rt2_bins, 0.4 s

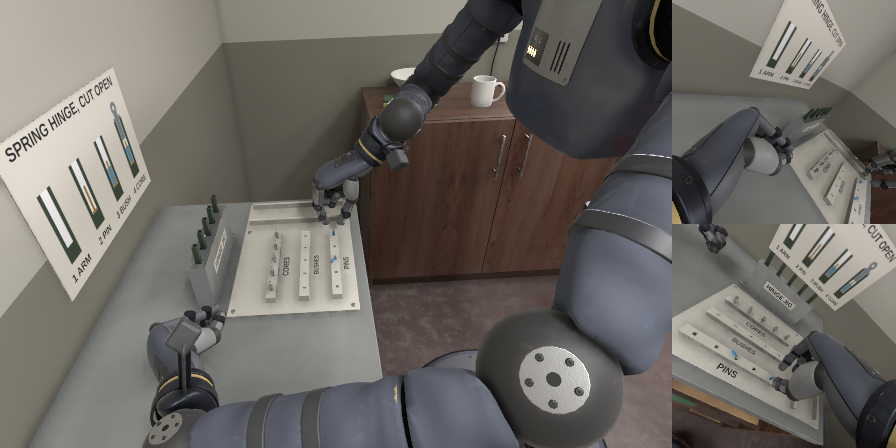R 411 -101 51, 9 0 -100, 100 -3 9, 4, tips 15 33 125, 16 60 126, 7 44 74, -10 40 66, -21 39 60. L 592 139 68, -37 -86 -34, -92 40 0, 0, tips 14 -39 123, 21 -48 125, 4 -49 125, -12 -51 122, -28 -53 110. Base. Camera 436 547 499, -4 -81 -58, -100 7 -3

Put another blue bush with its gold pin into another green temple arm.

0 128 128 125 128 128 128 243 128 128 128 128 128 128 128 128 128 128 128 128 128 128 128 128 128 128 128 128 128 255 128 128 128 128 128 128 128 128 128 128 128 128 128 128 128 128 128 128
